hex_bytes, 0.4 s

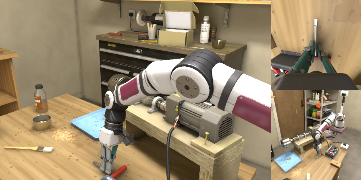R -94 577 733, -14 98 -17, 62 22 75, 9. Camera 599, 0 36 93, 100 0 0

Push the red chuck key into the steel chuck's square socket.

8947D25849798CBA26FF6
